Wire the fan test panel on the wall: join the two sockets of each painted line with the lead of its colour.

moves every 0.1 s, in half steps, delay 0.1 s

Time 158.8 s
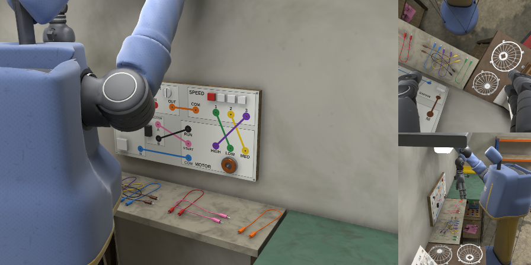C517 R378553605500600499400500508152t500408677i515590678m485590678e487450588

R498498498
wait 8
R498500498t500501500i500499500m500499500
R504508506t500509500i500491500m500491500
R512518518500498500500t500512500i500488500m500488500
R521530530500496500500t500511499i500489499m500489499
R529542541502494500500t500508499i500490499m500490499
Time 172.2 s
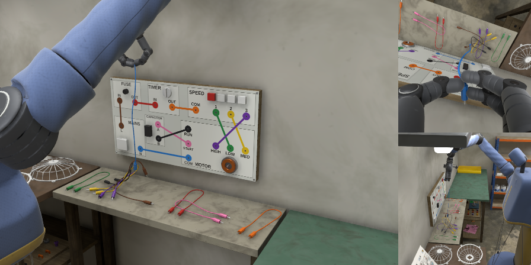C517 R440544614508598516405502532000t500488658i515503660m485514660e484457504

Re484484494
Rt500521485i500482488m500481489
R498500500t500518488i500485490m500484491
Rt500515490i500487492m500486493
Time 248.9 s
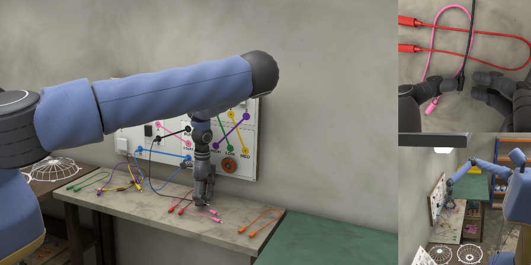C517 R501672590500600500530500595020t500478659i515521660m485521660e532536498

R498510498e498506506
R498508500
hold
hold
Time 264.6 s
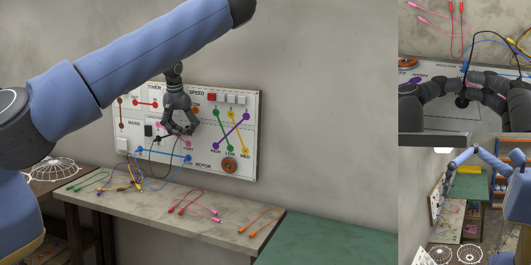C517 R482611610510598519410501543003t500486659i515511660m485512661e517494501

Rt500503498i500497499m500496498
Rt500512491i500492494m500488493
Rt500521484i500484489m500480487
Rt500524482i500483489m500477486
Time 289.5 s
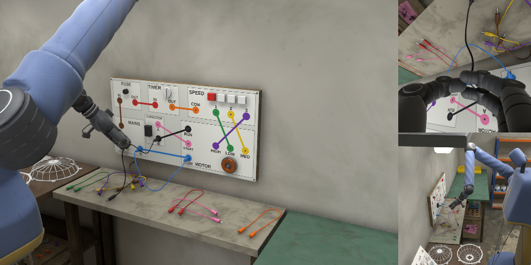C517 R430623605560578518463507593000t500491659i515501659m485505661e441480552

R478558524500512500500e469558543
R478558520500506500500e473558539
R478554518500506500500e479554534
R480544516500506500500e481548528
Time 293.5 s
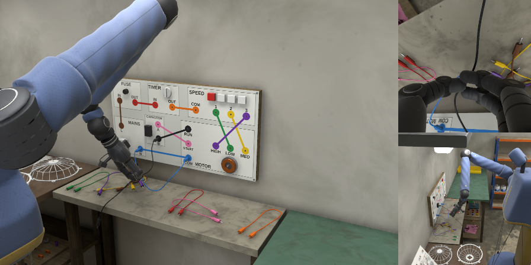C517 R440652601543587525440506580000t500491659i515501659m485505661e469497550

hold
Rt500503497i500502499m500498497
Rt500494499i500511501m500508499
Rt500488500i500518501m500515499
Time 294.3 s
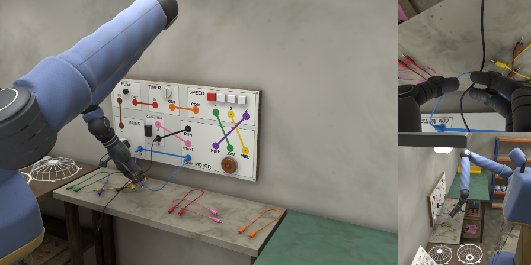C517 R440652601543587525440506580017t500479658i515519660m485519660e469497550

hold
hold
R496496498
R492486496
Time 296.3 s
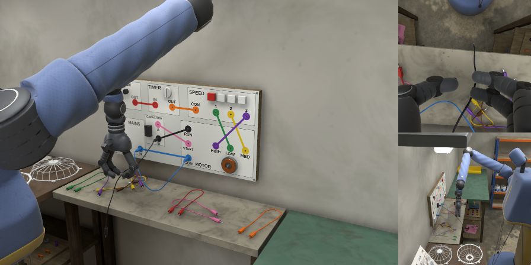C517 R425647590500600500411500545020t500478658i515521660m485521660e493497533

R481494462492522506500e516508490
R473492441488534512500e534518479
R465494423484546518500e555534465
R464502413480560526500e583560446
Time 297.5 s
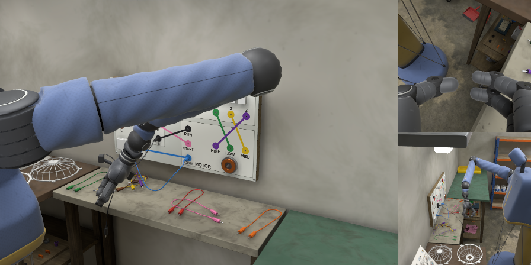C517 R413658562438578508508497600020t500478658i515521660m485521660e539545485

R496542486509554534500e541620365
R498536488511548530500e526604376
R498534490513544526500e516594390
R496532490514542522500
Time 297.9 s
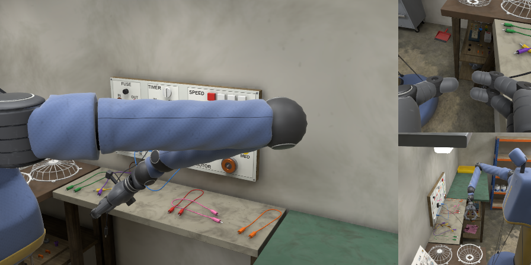C517 R412665560430563534541497591020t500478658i515521660m485521660e544562466

R496532492516540520500
R500532496518536518500
R500532498518534516500
R500532500518534516500e483584454
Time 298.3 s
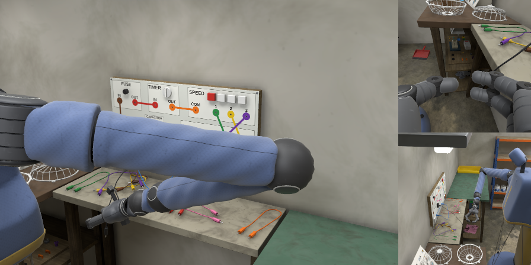C517 R412671559435548559566497575020t500478658i515521660m485521660e544581449

R500532500518534516500
R500534504520532514500
R502536506522532512500
R504536508522532510500
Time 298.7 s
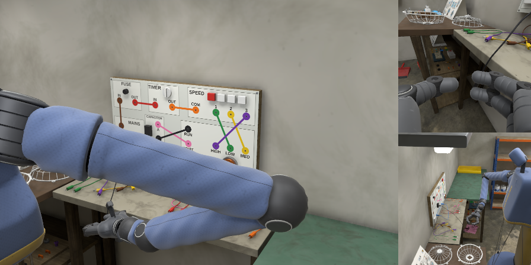C517 R412678561447532578582498557020t500478658i515521660m485521660e540599442

R504536510522532508500
R502534510522530508500e450600501
R500528508518524506500
R500514504510514502500
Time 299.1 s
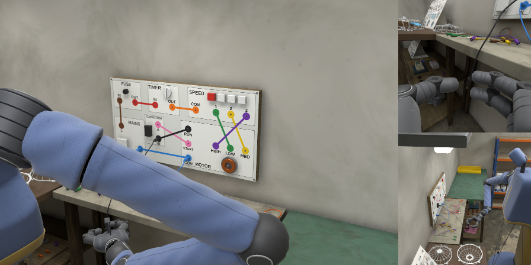C517 R414685564463516592593497538020t500478658i515521660m485521660e531621441

hold
hold
R494508512508504502500
R490516526514508504500
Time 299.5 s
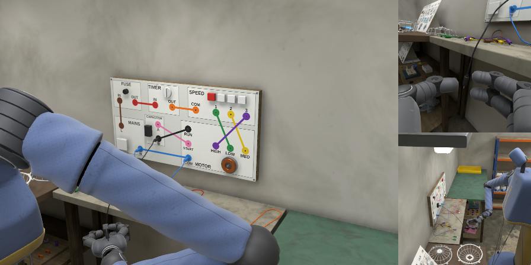C517 R415687564469511594595497532020t500478658i515521660m485521660e527626441

R487520540516512504500
R485520550516512504500
R485512548512508502500e461546537
R487504538506506502500e477524534
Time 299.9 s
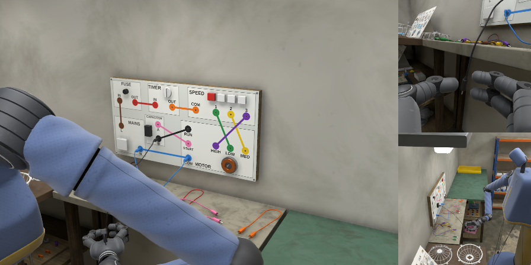C517 R413691573475500597597497525020t500478658i515521660m485521660e518639447

R491500530
R494498524
R494498514
R496498504
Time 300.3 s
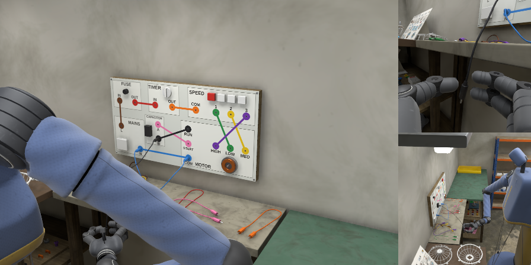C517 R411691580477497597597498523020t500478658i515521660m485521660e514643453

hold
hold
R498500502
R498502506
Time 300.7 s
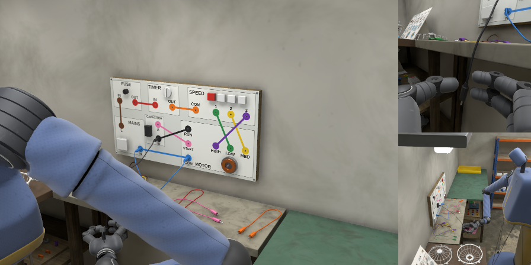C517 R411691581477497597597498523020t500478658i515521660m485521660e514643453

hold
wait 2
Rt500507500i500495500m500496500
hold
Ri500495500m500496500
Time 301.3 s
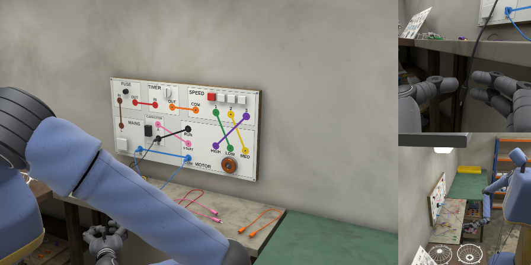C517 R411692581477497597597498523015t500482658i515519660m485519660e514643454

Rt500503500i500495500m500495500
Rt500502500i500495500
Rt500503500i500495500m500496500
Rt500498500i500495500m500500501
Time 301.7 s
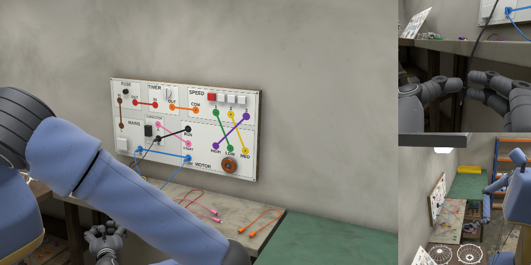C517 R411692581477497597597498523006t500485659i515514660m485515660e514643454

Ri500495500m500501500
Ri500495500
Ri500495500
Ri500495500
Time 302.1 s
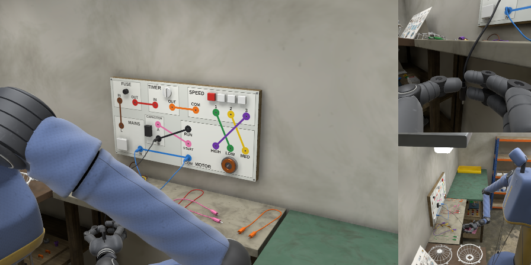C517 R411692581477497597597498523005t500484659i515507660m485515660e514643454

Rt500505497i500497497m500496498
R492492492498500498500t500515492i500491493m500488494
R486482480496498498500t500517490i500489492m500486493
R483466468492496498500
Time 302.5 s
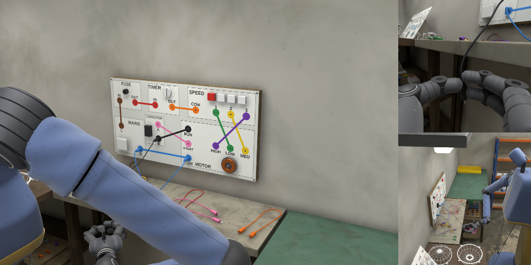C517 R410691581477498597597498523000t500486658i515504659m485513659e514643453

R481442462484492496500t500516490i500489494m500486494e542448483
R487430468476488492500i500489493m500486493e560422479
R498432484472480489500t500517489i500488493m500485493e569404465
R508434494470476487500t500518488i500487492e569394459
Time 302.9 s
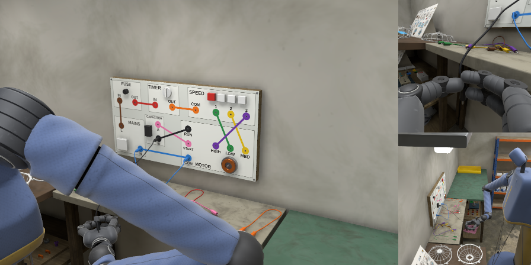C517 R407681574473510596596497528000t500487658i515503659m485512659e522633449

R512434494468476485500m500484492e565388465
R514442496470476485500t500519487i500486491m500483491e556388483
R518456502476476486500
R520466506478476486500t500520486
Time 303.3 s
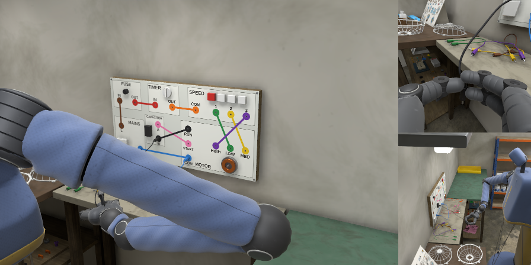C517 R409668572460533585590496544000t500488659i515503659m485512660e535612443

R520470506478478486500
R520470506480478484500t500521485i500485490m500482490
R520470508480478484500
R520470508478476484500
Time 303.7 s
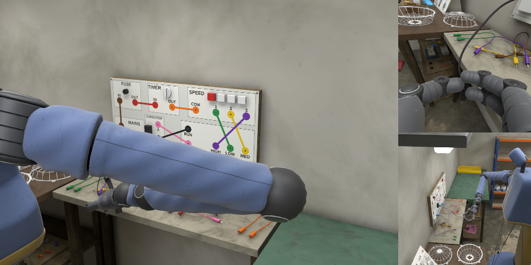C517 R413662573451549572581494559000t500488659i515503659m485512660e542592448

R524468510478472482500t500522484i500483489m500480489
R528464515480470480500e509402556
R530462515480468478500
R528462515478466478500t500523482i500482488m500479488
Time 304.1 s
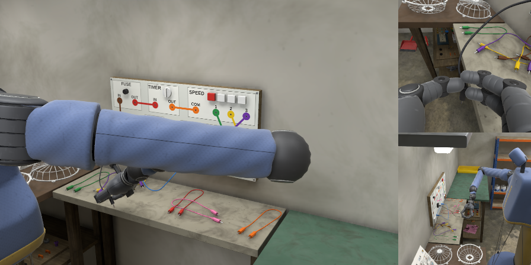C517 R418656574446564554567493574000t500488659i515502659m485512660e545573459

R530460517478462476500
R538452523481454470500t500524481i500482487m500479487
R544446525483448466500e468388601
R548442525485444462500e458374605
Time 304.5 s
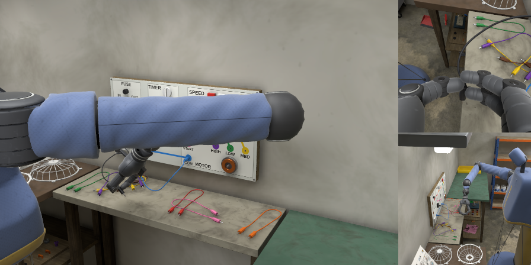C517 R426648577448580529541494591000t500488659i515502660m485512660e542554475

R549438527487438456500
R553432527491432452500
R563422529499426450500e422362595
R575414529505420450500e425362567
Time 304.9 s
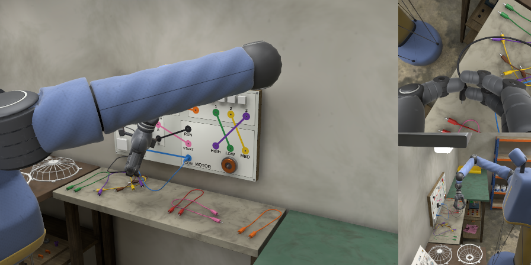C517 R438636581468595502493495600000t500488659i515502660m485512660e531527497

R583410530511418454500e435372533
R587412530515418460500
R591414534519422466500
R591426538521430472500
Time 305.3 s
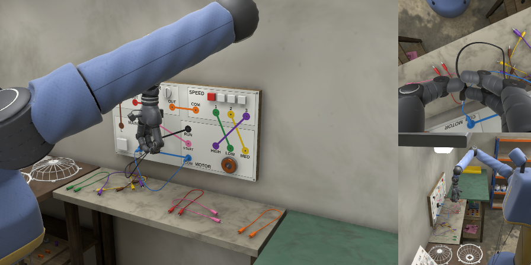C517 R458618588499600502436498577000t500488659i515502660m485512660e519500502

R579450548516448480500e507474462
R563476555512466488500e502492486
R539494553506482492500
R523502540504494496500
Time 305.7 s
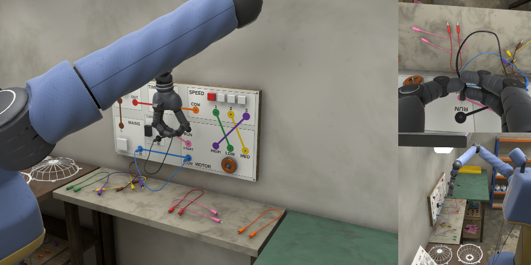C517 R475608598509598517411500545000t500488659i515502660m485512660e520493495

R510500522
Rt500522484i500484489m500481489
R496496498t500519487i500486491m500483491
Rt500516489i500489493m500486493
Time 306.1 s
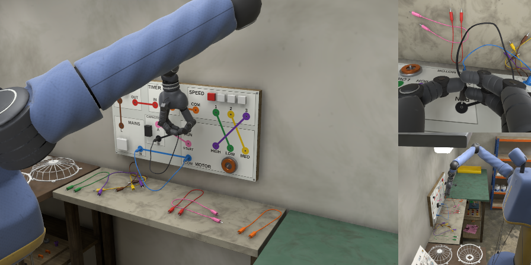C517 R479609603510598518410501543000t500488659i515502660m485512660e520494496

Rt500513492i500491495m500489495
hold
Rm500489494
R496498500
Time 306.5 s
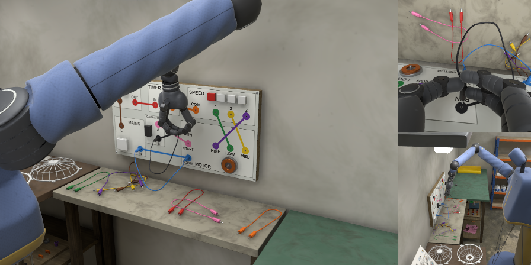C517 R479609603510598519410501543000t500487660i515502660m485512661e520494496

hold
hold
R500498508500502500500
R502500516500504500500
R504502520500506500500
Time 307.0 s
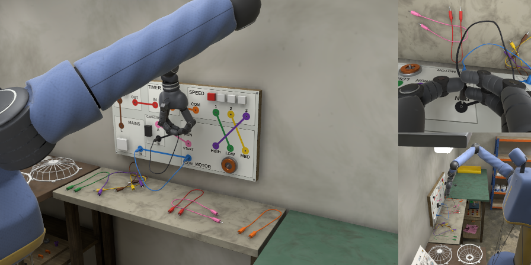C517 R479609605510598518410501544000t500487660i515502660m485512661e520494497

R506504522500508502500
R506504518
R504504512
R502504508502500498500
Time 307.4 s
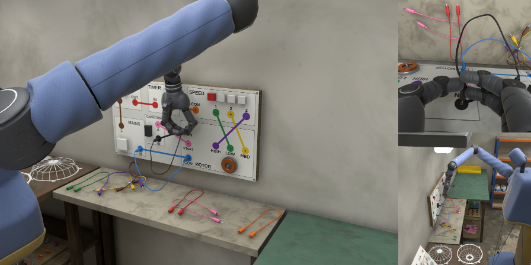C517 R481610609509598518412500547000t500487660i515502660m485512661e519496500

R502504506
R500502506
R500500506
hold
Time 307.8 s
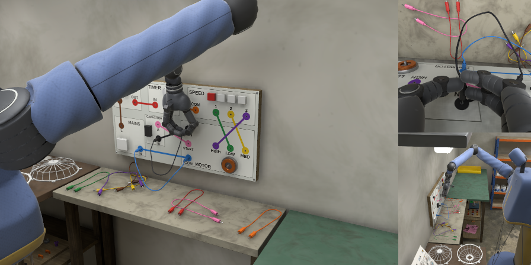C517 R482612611510598518412500547000t500487660i515502660m485511660e518497502

Rt500516489i500490493m500487493
Rt500518487i500488492m500485492
Rt500520485i500486490m500483490
Rt500518487i500488492m500485492
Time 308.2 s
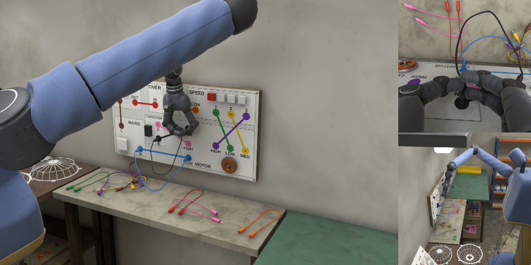C517 R482612611510598519412500547000t500487660i515502660m485512660e518497502

R498496502t500521484i500485489m500482489
R498494502t500523482i500483488m500480488
R500490504t500525480i500481487m500478487
R500488506
R502490508t500525480m500478486e494496506
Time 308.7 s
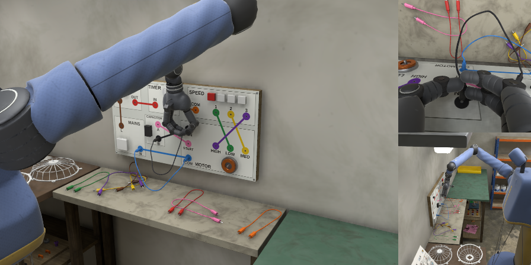C517 R482611612510598518412500547000t500488660i515502660m485511661e518497502

R504492510
R506492514
R508492516
R510494518
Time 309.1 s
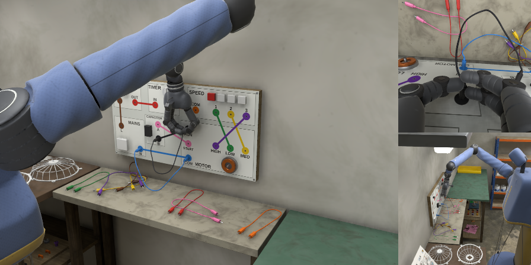C517 R483611613510598518412500547000t500488660i515502660m485511661e517496503

R506494516
hold
hold
R502496508500502500500t500523482i500484488m500480487
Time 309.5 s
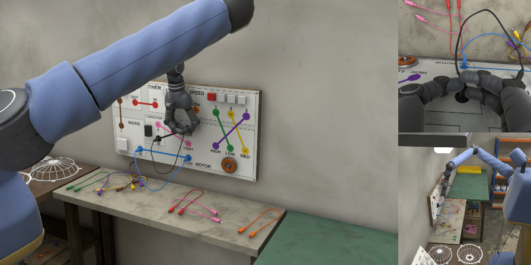C517 R484611613510598518412500547000t500487660i515502660m485512661e517497504

R498496500t500511491i500498495m500491493
Rt500496497i500513499m500504498
Rt500491499i500518501m500509499
Rt500490500i500519502m500510500
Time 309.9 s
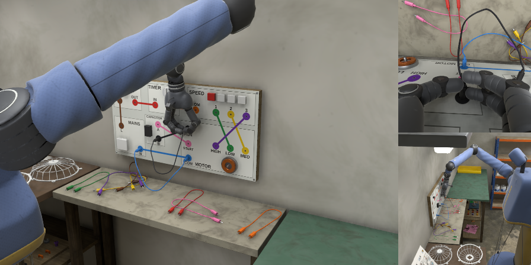C517 R484611614510598518412500547003t500485658i515508658m485513659e517497503

R494492496t500491501i500510502m500507501
R488484484t500497500i500503500m500502500
R483474472
R473472453t500502500i500499500e509484470
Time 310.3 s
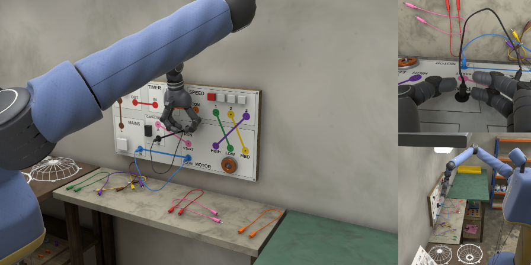C517 R482609612510598518412500548022t500476658i515521660m485521660e517496502

R465478437500498500500e513484462
R467490437498486500500e519494460
R479500444496472502500e521504462
R493510454492454502500
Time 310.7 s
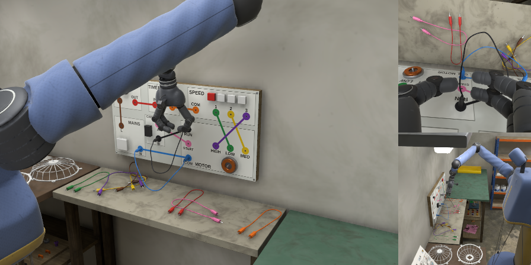C517 R476606599509598519409500541020t500478658i515521660m485521660e520492494

R505518460490440502500
R509522458488426502500e521514466
R509522454488418500500e515506470
R507522452488414498500e510502478
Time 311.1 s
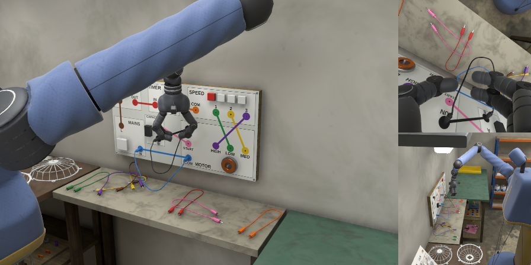C517 R478610589500599514400501492020t500478658i515521660m485521660e525494486

R507524450488412496500e504498488
R507526452488410494500e498494496
R507526454490408492500e496492500
R505532460492406492500e496494504
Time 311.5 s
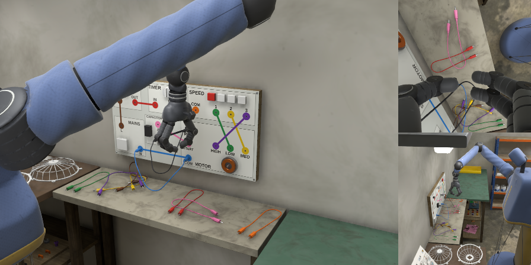C517 R480616578497600504428501431020t500478658i515521660m485521660e525493482

R503538466494404494500e496500508
R500546474496402494500e498506512
R498548484500404496500e502510510
R496550488500406500500e502514512
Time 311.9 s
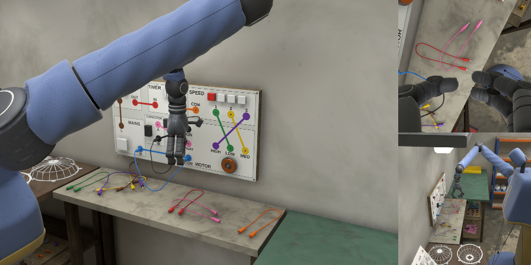C517 R481627572500600500503500400020t500478658i515521660m485521660e524492484

R496552488498406500500e502516516
R496552490500406498500e502516518
R494550490500406500500e502514516
R496548490500410500500e510528510
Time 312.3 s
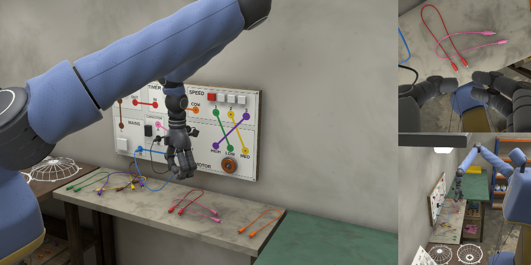C517 R481638569500600500562500421020t500478658i515521660m485521660e524494488

R496542490500420500500e530562499
R496536492500434500500e540582491
R498526494502452500500e532572489
R498514496500470500500e522552490
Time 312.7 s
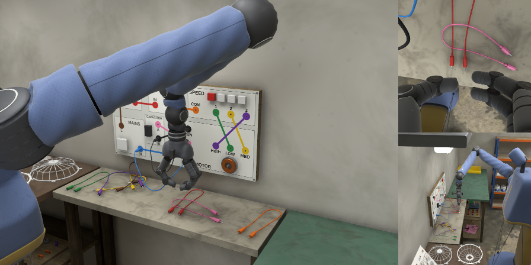C517 R480648568499600500595501470020t500478658i515521660m485521660e530508488

R496502498
R494498500500498498500
hold
R498498498
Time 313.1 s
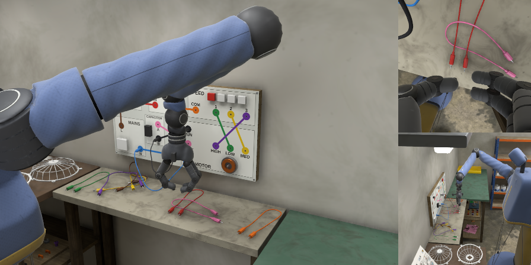C517 R480649568500600500597500476020t500478658i515521660m485521660e531510488

hold
hold
R500496498
hold
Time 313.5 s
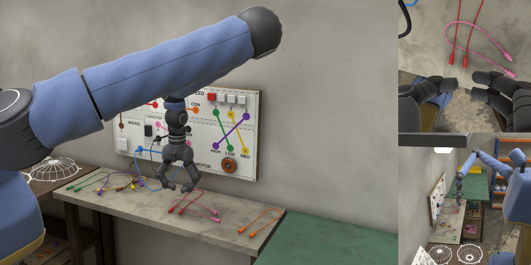C517 R480649567500600500597500475020t500478658i515521660m485521660e531510488

hold
R498510504504498502500e520536482
R500526510508498506500e530566475
R506544516512496508500e531570471
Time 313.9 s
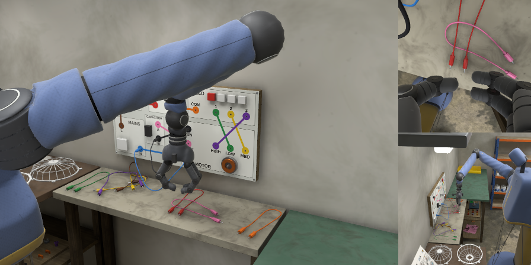C517 R481652568498600502597503476020t500478658i515521660m485521660e534517485

R506556520514496510500e524564474
R504562520516496510500e520562476
R504564520516496508500
R502554514512498506500
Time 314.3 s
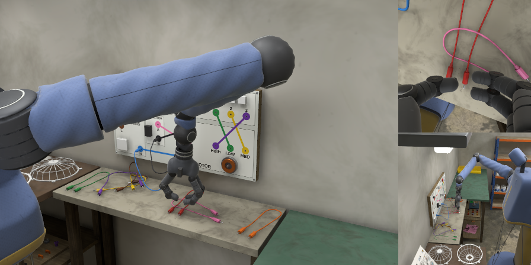C517 R482664573491599511597511480020t500478658i515521660m485521660e538526481

R500540506506500504500
R498530502504500502500
R498522500
R498508500
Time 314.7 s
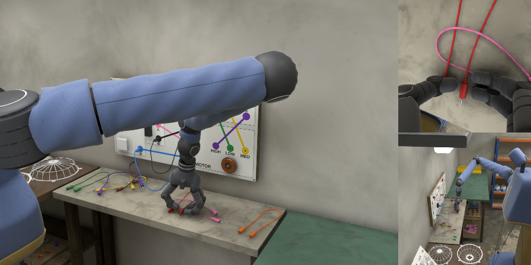C517 R483673574488598515597514481020t500478658i515520660m485520659e540535480

R496504500
Rm500501502
Rm500501503
Rt500503500i500496500m500498502
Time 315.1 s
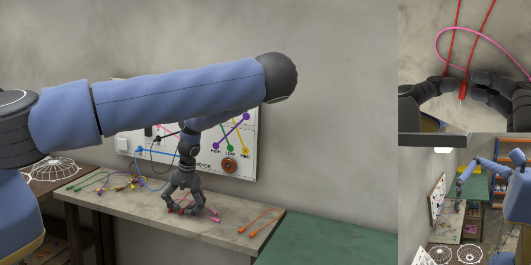C517 R483673574489598515597514481019t500478658i515520660m485520658e540535480

Rt500505500m500497502
Ri500496500
Rt500504500i500496500m500497502
Rt500503500i500496500m500497502
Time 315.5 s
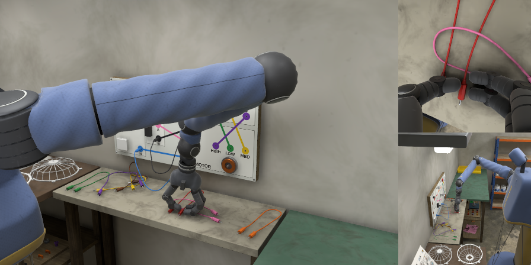C517 R483673574489598515597514481011t500483658i515516660m485516658e540535480

Rt500503500i500496500
Rt500504500i500496500m500497501
Rt500499500i500496500m500500501
Ri500496500m500502501
